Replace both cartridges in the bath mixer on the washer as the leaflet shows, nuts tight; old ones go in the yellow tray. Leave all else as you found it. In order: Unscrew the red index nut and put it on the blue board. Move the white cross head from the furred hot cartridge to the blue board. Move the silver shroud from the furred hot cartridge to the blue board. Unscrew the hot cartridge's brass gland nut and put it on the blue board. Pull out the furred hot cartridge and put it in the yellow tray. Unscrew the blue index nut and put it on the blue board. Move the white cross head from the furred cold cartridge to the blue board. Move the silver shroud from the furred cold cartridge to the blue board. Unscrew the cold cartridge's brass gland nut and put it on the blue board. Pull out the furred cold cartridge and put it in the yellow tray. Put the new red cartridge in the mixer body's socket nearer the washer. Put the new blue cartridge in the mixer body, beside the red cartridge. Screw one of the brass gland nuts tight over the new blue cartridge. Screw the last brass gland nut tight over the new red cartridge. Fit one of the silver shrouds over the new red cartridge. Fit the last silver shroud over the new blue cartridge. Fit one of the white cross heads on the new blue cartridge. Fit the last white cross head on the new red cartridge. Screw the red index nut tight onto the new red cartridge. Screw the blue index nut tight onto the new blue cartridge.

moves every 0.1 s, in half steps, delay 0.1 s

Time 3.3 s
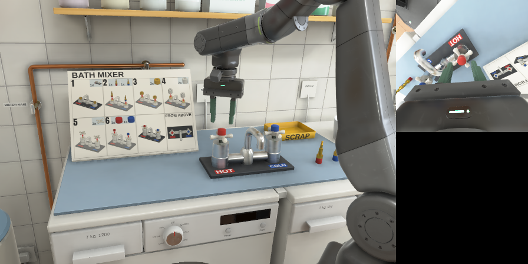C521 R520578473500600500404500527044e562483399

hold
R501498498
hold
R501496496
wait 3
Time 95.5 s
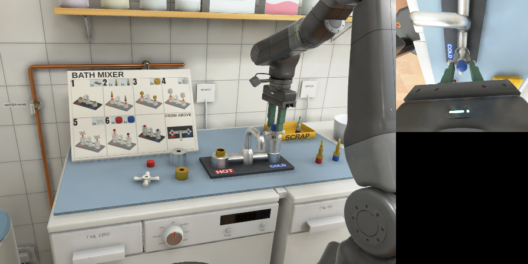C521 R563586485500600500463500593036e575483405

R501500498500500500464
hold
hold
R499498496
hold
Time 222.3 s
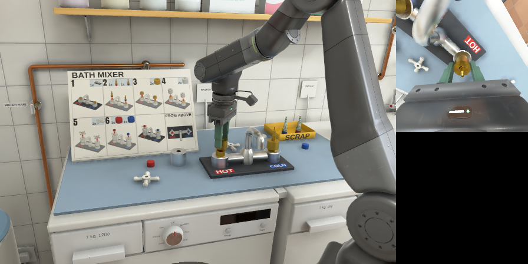C521 R520597473500600500456500410039e556487405

R501516498
R502508499
hold
hold
R503506497
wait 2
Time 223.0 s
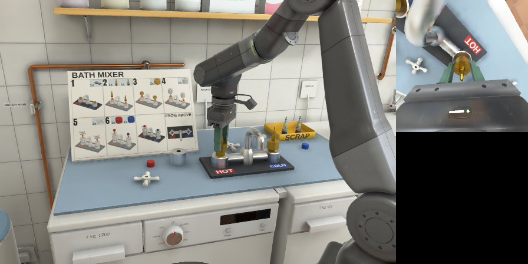C521 R520598473500600500456500410039e556487406

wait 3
R505506497
hold
R502502501
hold
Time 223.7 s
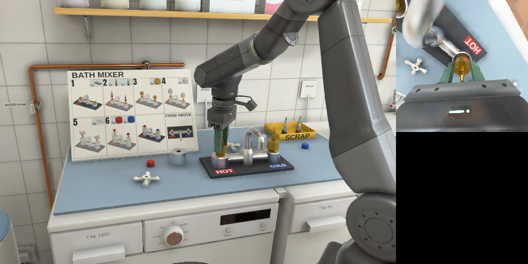C521 R520599473500600500456500410039e556488406

hold
R502498501
hold
hold
R502500501
hold
R501500498
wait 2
R502500499500546500500
R502500499500592500500
R502500499500608500500
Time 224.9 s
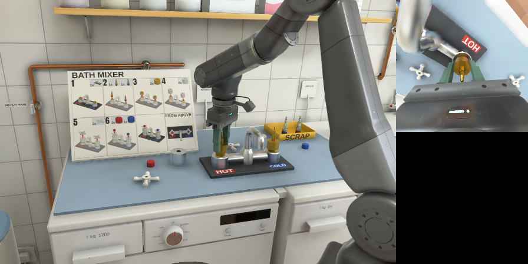C521 R520599473500600501428500430039e556488406

R502500499500608500500
R502500499500608500500
R502500499499610502500
R502500499499610502500
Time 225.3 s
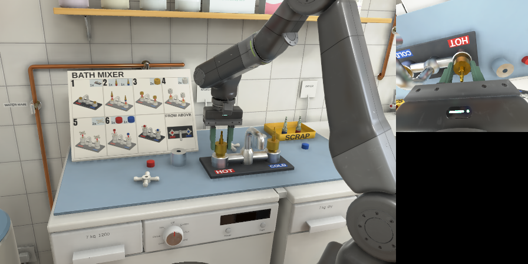C521 R520599473500600500400500507039e556488406

R502500499499608502500
R502500499499608502500
R502500499499608502500
R502500499500610500500
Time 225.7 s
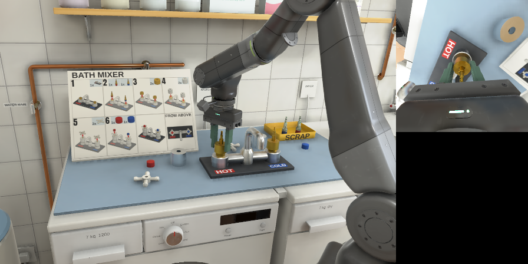C521 R520599473500600500438500578039e556488406

R502500499500610500500
R502500499502608501500
R502500499500608500500
R502500499500610500500
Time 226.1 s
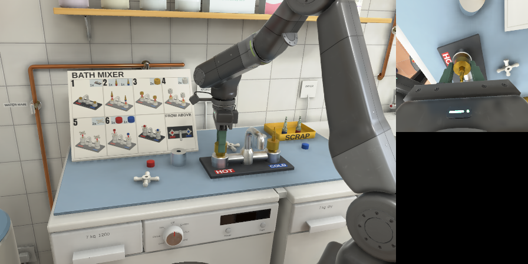C521 R520599473500600500517500599039e556488406

R502500499502602501500
R502500499500562500500
R502500499500520500500
hold
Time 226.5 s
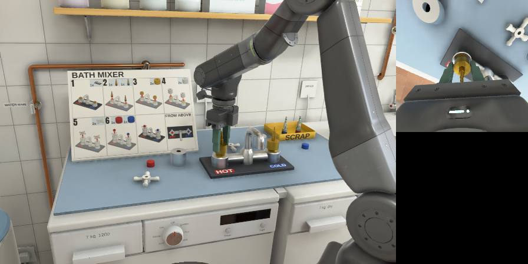C521 R520599473500600500561500579039e556488406

hold
R502500499500500500510
hold
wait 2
R501498498500474500500
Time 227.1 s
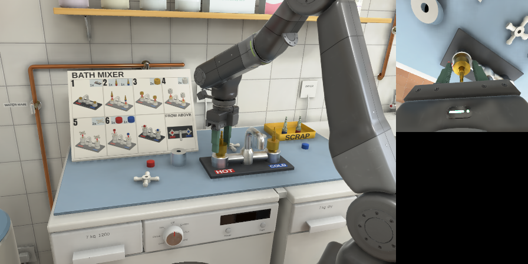C521 R520600473500600500561500579049e556488406

R501498498500432500500
R501498498502404501500
R501498498502394501500
R501498498500394500500
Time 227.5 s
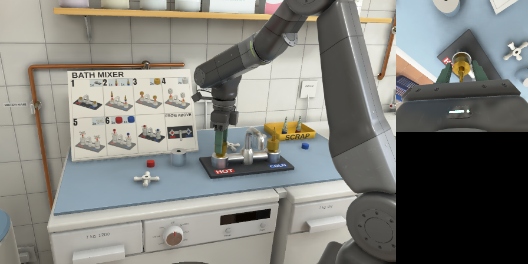C521 R520600473500600500511500599049e556488406

R501498498500394500500
R502498499500394500500
R502498499500394500500
R501500498500394500500
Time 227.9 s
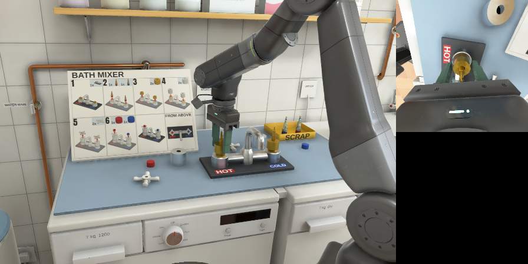C521 R520599473500600500435500576049e556488406

R501500498500394500500
R501498496500394500500
R501498498500394500500
R501498498500394500500
